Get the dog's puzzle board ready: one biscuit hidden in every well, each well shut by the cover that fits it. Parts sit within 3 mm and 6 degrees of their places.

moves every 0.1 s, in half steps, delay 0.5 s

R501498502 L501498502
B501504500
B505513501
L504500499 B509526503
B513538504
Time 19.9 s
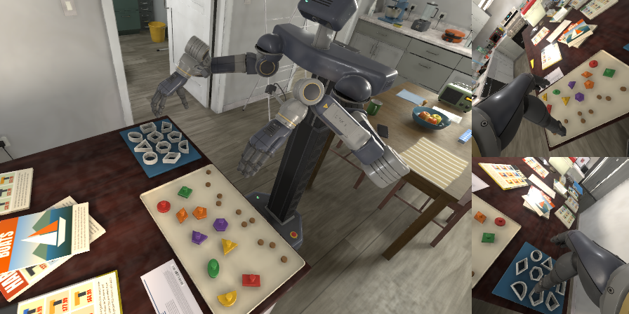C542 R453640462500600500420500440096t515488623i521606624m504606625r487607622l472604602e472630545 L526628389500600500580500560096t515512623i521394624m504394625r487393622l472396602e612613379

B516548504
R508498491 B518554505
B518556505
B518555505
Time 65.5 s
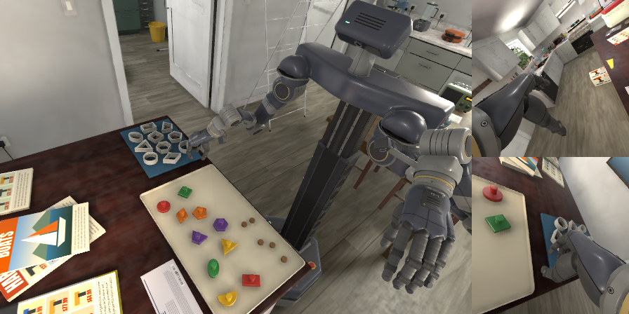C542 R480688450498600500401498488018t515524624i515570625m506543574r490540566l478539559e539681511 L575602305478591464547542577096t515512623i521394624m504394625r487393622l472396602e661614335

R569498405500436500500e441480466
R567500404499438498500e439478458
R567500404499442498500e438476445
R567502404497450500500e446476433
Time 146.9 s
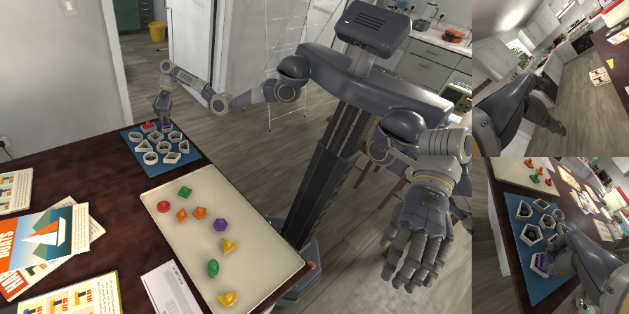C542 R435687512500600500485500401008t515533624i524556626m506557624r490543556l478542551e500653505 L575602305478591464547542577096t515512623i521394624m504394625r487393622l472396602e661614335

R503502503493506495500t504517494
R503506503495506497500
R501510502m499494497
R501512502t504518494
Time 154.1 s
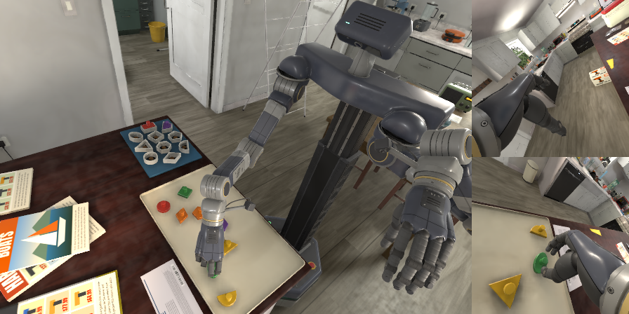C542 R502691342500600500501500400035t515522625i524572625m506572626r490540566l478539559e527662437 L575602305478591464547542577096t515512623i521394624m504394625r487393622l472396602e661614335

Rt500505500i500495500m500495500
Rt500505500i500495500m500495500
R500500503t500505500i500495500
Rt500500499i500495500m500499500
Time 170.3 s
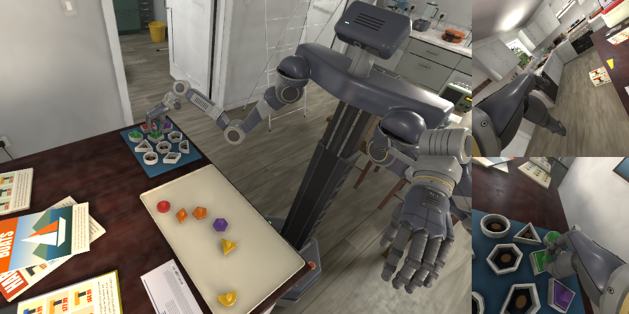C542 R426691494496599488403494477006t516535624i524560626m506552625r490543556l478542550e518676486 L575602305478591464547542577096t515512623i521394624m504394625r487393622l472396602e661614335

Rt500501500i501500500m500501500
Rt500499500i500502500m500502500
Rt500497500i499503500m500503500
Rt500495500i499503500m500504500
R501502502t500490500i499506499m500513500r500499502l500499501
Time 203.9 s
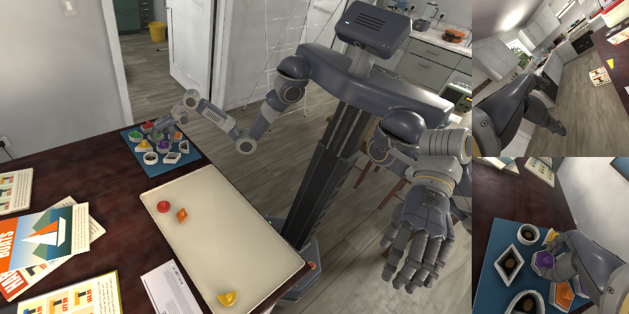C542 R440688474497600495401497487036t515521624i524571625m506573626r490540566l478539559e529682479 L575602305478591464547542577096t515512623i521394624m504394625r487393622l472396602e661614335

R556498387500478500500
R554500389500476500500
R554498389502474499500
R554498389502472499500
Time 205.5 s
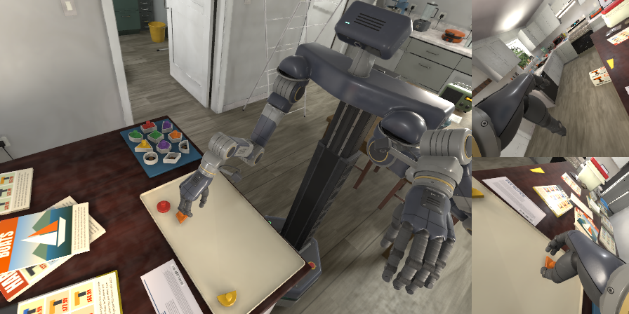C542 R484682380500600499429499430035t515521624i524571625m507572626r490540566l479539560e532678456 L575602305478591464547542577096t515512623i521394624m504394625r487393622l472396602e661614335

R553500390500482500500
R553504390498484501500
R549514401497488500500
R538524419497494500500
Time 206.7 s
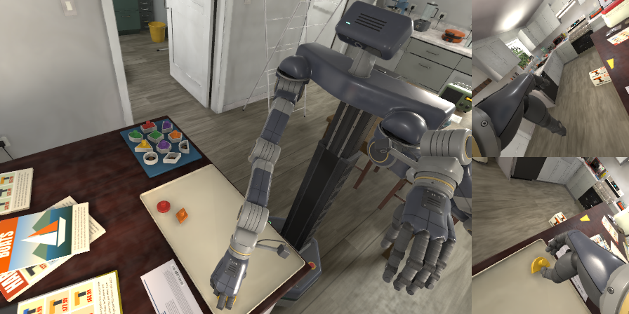C542 R514690319500600501458501409035t515521624i524571625m507572626r490540566l479539560e538647421 L575602305478591464547542577096t515512623i521394624m504394625r487393622l472396602e661614335

hold
R498498507500498500500
hold
hold
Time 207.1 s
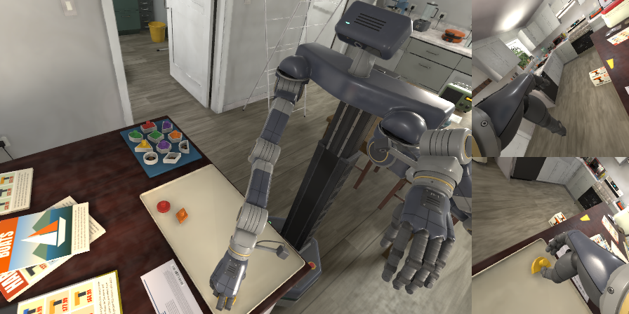C542 R514690319500600500458500409035t515521624i524571625m507572626r490540566l479539560e538647421 L575602305478591464547542577096t515512623i521394624m504394625r487393622l472396602e661614335

R501498504
hold
R501502504t500504500i500495500m500495500
R500514506t500505500m500494500
R501528507i500494500m500494500
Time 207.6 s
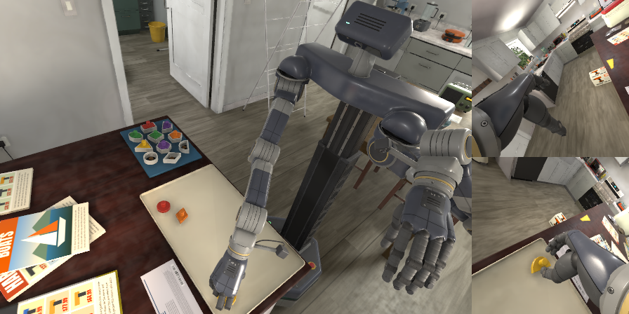C542 R513690320500600500459500409035t515521624i524571625m507572626r490540566l479539560e538647421 L575602305478591464547542577096t515512623i521394624m504394625r487393622l472396602e661614335

R501524504t500505500i500494500m500494500
R501514504t499504500i500495500m500494500
R501506504t499504500i500494500m500494500
Rt500504500i500494500m500494500
Rt500504500i500494500
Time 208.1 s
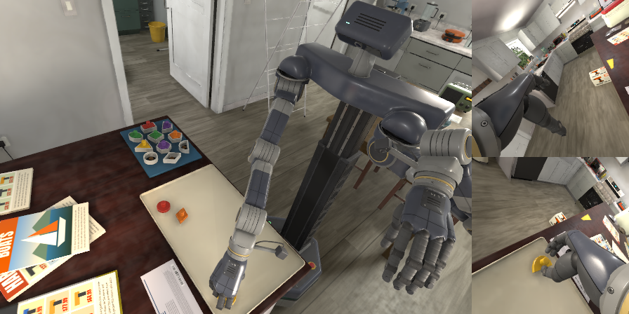C542 R513693320500600500458500409027t515525624i524567626m507567626r490540566l479539560e538648421 L575602305478591464547542577096t515512623i521394624m504394625r487393622l472396602e661614335

Rt500505500
Rt500505499i499498499m499497498
Rt501512496i499494497m499493496r500500498l500500498
Rt502517493i498492496m499491495r500500497
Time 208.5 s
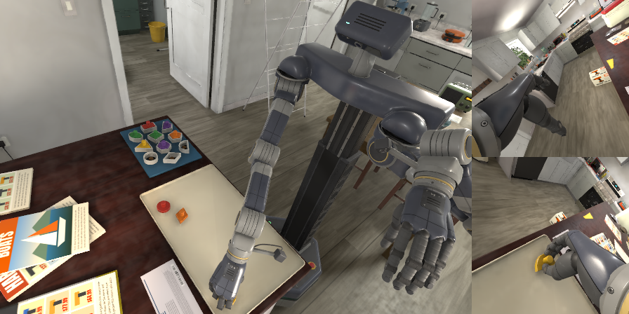C542 R513696320500600500458500409016t515530624i524561626m507560626r490540566l479539560e538649422 L575602305478591464547542577096t515512623i521394624m504394625r487393622l472396602e661614335

R501496504t501514495i499493497m500493497l501500497
R500484506t501514496i498493498m500492497r500500497
R498470510t501514496r500500497l501501497
R493454525498504501500
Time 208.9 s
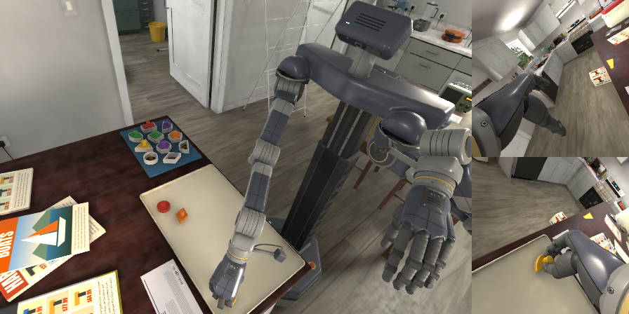C542 R514696320500600500458500409010t515532625i524557625m506557625r490540566l479539559e538649422 L575602305478591464547542577096t515512623i521394624m504394625r487393622l472396602e661614335

R487444549500508500500r500500497l500500498
R476450579500514500500t501516495i499492497l500500498
R466464604500522500500t501518494i499491497m499491496r500501497l500500498
R462480618502528499500t502520493i498490496m499490495l500501498
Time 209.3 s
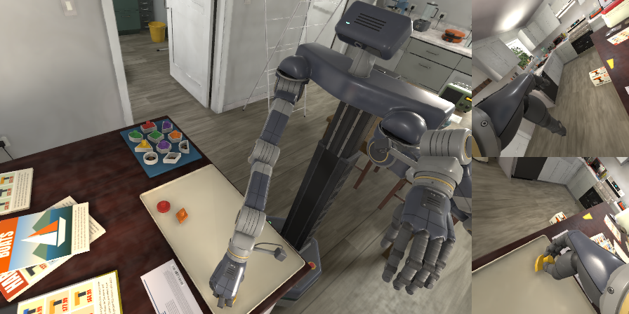C542 R513694320500600500458500409009t515533624i524557625m507557625r490540563l479539557e538649422 L575602305478591464547542577096t515512623i521394624m504394625r487393622l472396602e661614335

R461490622502534499500t502521492m499489495r500501498l500501498
R461498622502540499500r500501498
R462500621503542500500l500501499e500542558
R462500621503544500500
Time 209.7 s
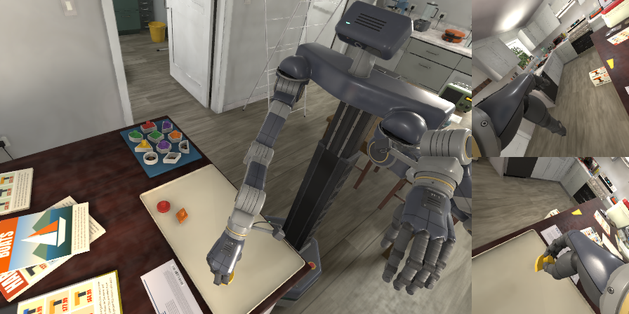C542 R508683336500600499449499414009t515533624i524556625m507557625r490540559l479540553e534661431 L575602305478591464547542577096t515512623i521394624m504394625r487393622l472396602e661614335

R461500619502544499500t502520493i498490496r499501499
R459500621502544499500
R461500622501546502500
R461500622501546502500
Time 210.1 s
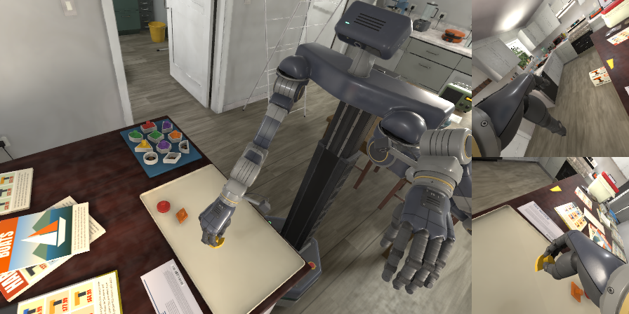C542 R500682359500600499429499429008t515533624i524556625m507557625r490542557l478541552e534671442 L575602305478591464547542577096t515512623i521394624m504394625r487393622l472396602e661614335

R461500622502546499500
R459500621502546499500
R459500621503544500500
R461500622503544500500
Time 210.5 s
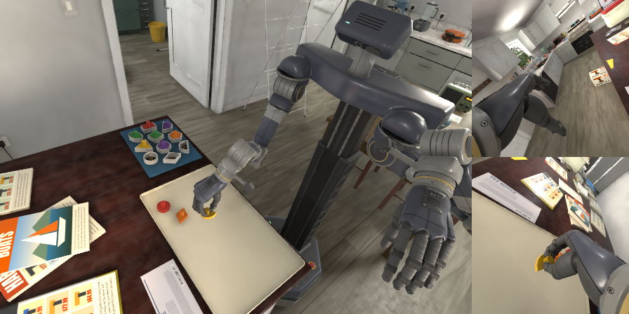C542 R492682385500600499410500457008t515533624i524556625m507557625r490542556l478542551e536678454 L575602305478591464547542577096t515512623i521394624m504394625r487393622l472396602e661614335

R462500621500544500500
R461500619500544500500
R462500621502544499500
R461500619502540499500t501518494i498491497m499490496r500501500
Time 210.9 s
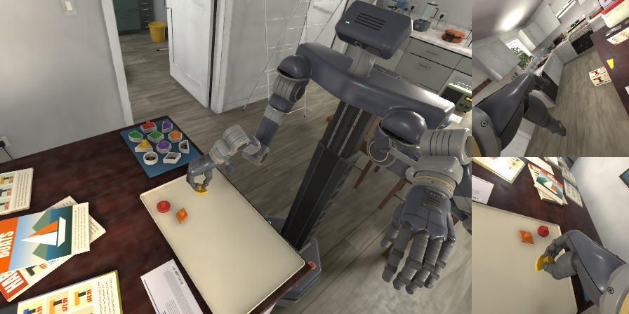C542 R483682411500600499400500490008t515533624i524556625m507557625r490542556l478542551e539683463 L575602305478591464547542577096t515512623i521394624m504394625r487393622l472396602e661614335

R461500619501534502500t501516495i498492497m499491496
R461502619501528502500t501514496i499493498m499492497
R464506617500522500500t501515495i499493497m500492496
R469510601500514500500t501517494i498492497
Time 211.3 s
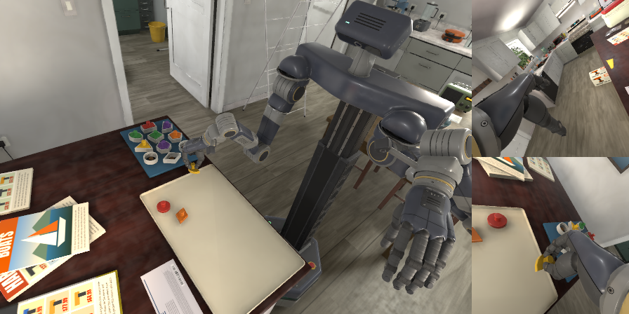C542 R474682438500600499403500524008t515533624i524556625m507557625r490542556l478542551e541685469 L575602305478591464547542577096t515512623i521394624m504394625r487393622l472396602e661614335

R475514581501508502500t501519494i498491497m500491496
R485518550501504502500t501519493m499490495
R494520524t501517495i498492497m499491496
R498512510t501514495i498494497m499492496
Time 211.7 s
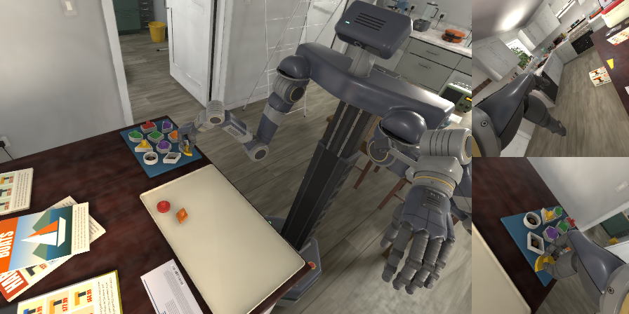C542 R464683467500600499413501549009t515533624i524556625m506556626r490543556l478542551e540686474 L575602305478591464547542577096t515512623i521394624m504394625r487393622l472396602e661614335

Rt500512496i498494498m499493497
Ri499494498
Rt501514496
Ri499493497
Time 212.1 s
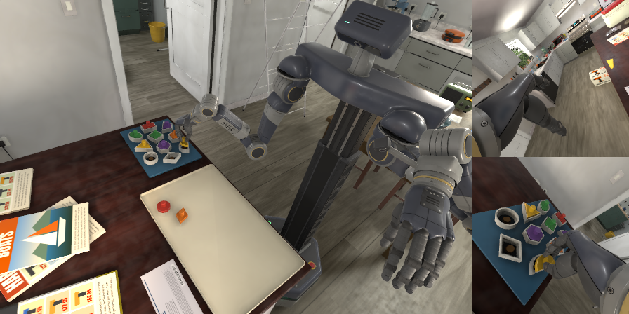C542 R460687479500600499415500552008t515533624i524556626m506557626r490543556l478542551e541686476 L575602305478591464547542577096t515512623i521394624m504394625r487393622l472396602e661614335

hold
R503500500m500492496
R502500499
hold
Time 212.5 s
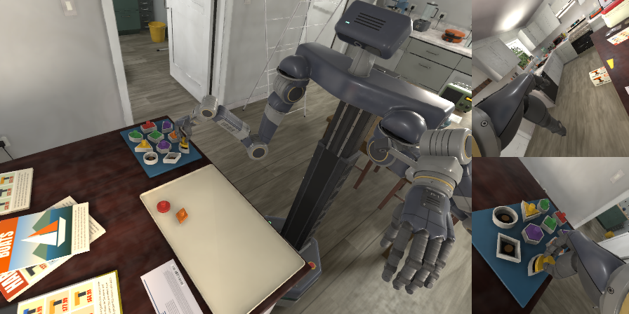C542 R460687479500600500415500552009t515533624i524556625m506557626r490543556l478542551e541687476 L575602305478591464547542577096t515512623i521394624m504394625r487393622l472396602e661614335

hold
hold
R500504503
R500508503500498500500
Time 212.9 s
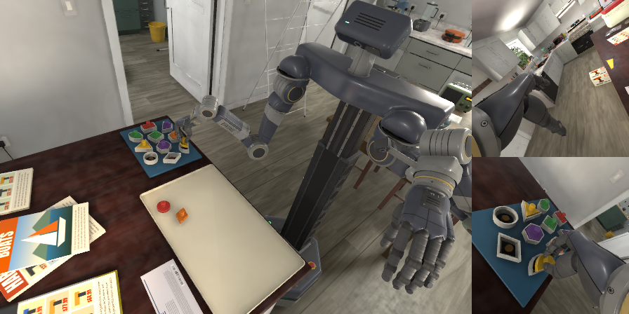C542 R460687479500600500415500552008t515533624i524556625m506556625r490543556l478542551e541687476 L575602305478591464547542577096t515512623i521394624m504394625r487393622l472396602e661614335

R501512504
R503516503500498500500
R501514502
R501510502
R501506502
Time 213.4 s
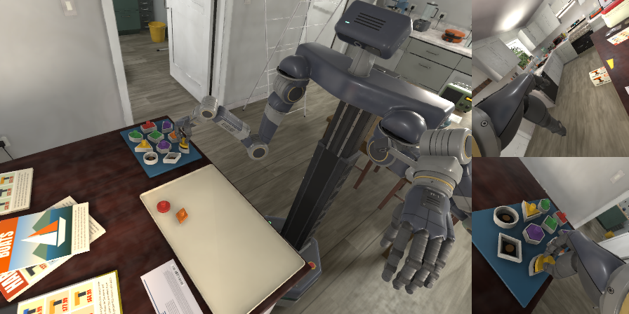C542 R460688479500600500414500551008t515532624i524556625m506556625r490543556l478542551e542687477 L575602305478591464547542577096t515512623i521394624m504394625r487393622l472396602e661614335

hold
Rt501517494i498493497m500492496
Rt502519493i498492497m500491496
Rt501515495i498493498m500493497
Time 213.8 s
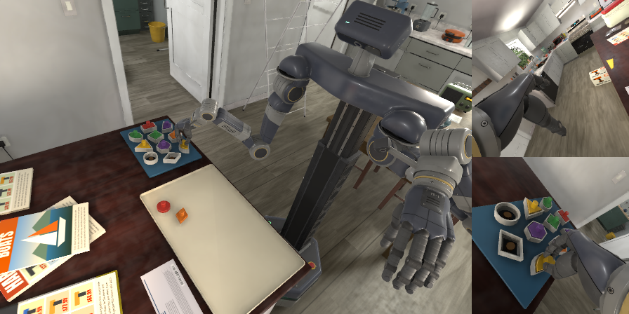C542 R460691479500600500414500551008t515532624i524556625m506556625r490543556l478542551e544687477 L575602305478591464547542577096t515512623i521394624m504394625r487393622l472396602e661614335

Rt500505499i499498499m500497499
Rt500499500i500501500m499501500
Rt500498500i500502500m499502500
Rt500496500i500503500m500503500
Rt500495500i500504500m500504500
Rt500487500i501515500m500516500r500498503l501498502
Rt500486500i500513500m500517499r500499503l500499503
Rt501487500i500510500m501516499r500498506l501498506
Rt501498500i499503500m501506500r500500504
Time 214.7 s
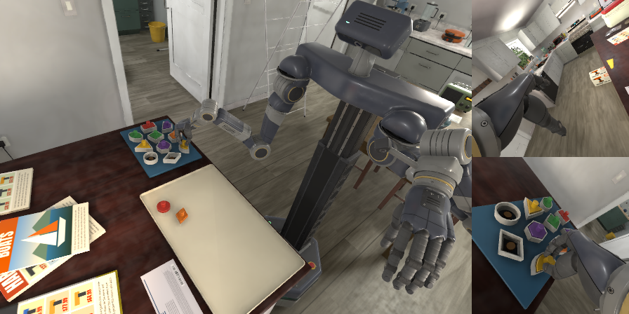C542 R460691479500600500414500551012t515531624i524558625m506558625r490543556l478542551e544687477 L575602305478591464547542577096t515512623i521394624m504394625r487393622l472396602e661614335

Rt500504500m500498500l500500503
Rm500495501r500500502l500500502
R501496502r500500502l500500502
R500488500r500500502
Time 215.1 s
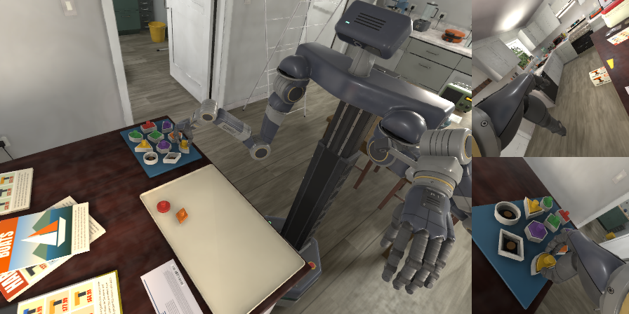C542 R460692479500600500414500551038t515519624i524571625m506573625r490542559l478540553e544687477 L575602305478591464547542577096t515512623i521394624m504394625r487393622l472396602e661614335

R499478493r500500502
R496470469500494500500
R495470440500486500500r500499501
R494476415500474500500r500499501
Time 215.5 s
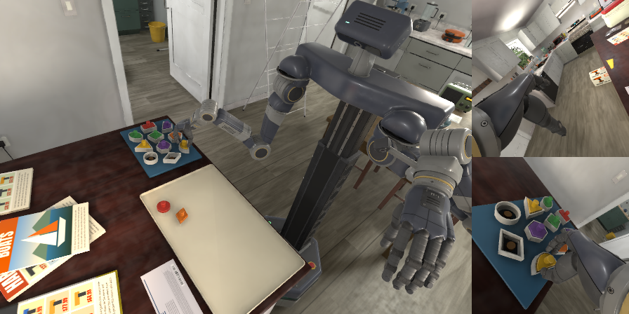C542 R460692479500600500414500551037t515521624i524572625m506573625r490541563l478540558e544687477 L575602305478591464547542577096t515512623i521394624m504394625r487393622l472396602e661614335

R491484396500462500500
R490490389500456500500
R489496384500452500500
R489498384497452500500
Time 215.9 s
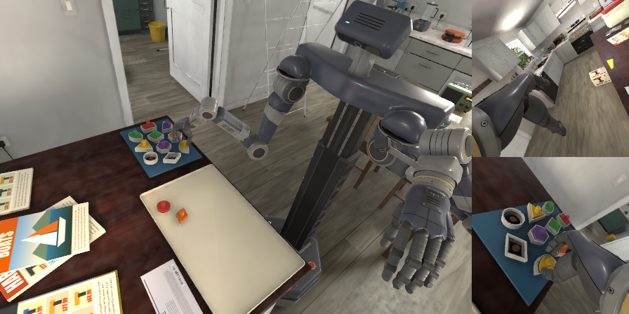C542 R459686474500600500412500548036t515521624i524572625m506572625r490541565l478540559e541686476 L575602305478591464547542577096t515512623i521394624m504394625r487393622l472396602e661614335

R491498386497452500500e473486481
R491498386498452501500
R491500386498452501500
R491504386498456501500
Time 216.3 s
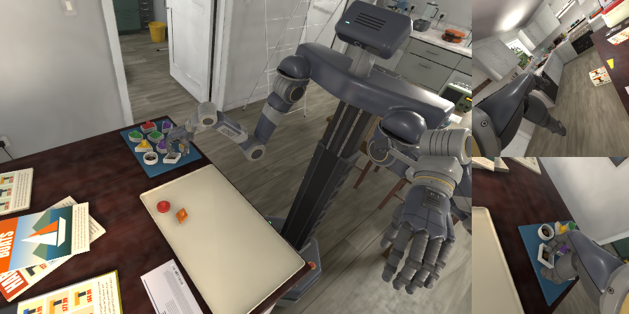C542 R457683450500600501402500520036t515521624i524572625m506572625r490540566l478540559e536684471 L575602305478591464547542577096t515512623i521394624m504394625r487393622l472396602e661614335

R490508392498460501500
R492516409497470500500
R493524429497484500500
R496526459498494501500
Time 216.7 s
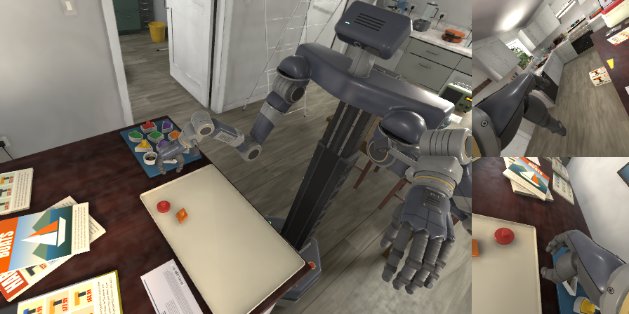C542 R455683420500600501402500478036t515521624i524572625m506572625r490540566l478540559e529680465 L575602305478591464547542577096t515512623i521394624m504394625r487393622l472396602e661614335

R498524486498498501500
R500514500
R501504504
hold
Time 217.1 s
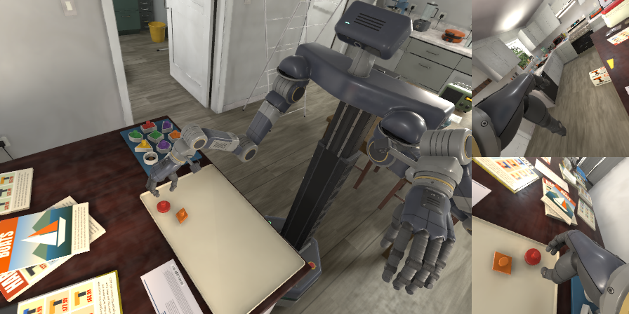C542 R453687399500600500410500457036t515521624i524572625m506572625r490540566l478540559e525675458 L575602305478591464547542577096t515512623i521394624m504394625r487393622l472396602e661614335

hold
hold
hold
hold
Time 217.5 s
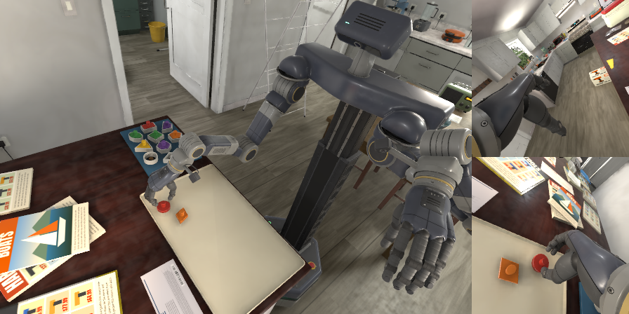C542 R453690397500600500410500456036t515521624i524572625m506572625r490540566l478540559e525675458 L575602305478591464547542577096t515512623i521394624m504394625r487393622l472396602e661614335

R498498504
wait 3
R503516503t500504500i500495500m500495500
R503532503
R503530503t500504500m500495500
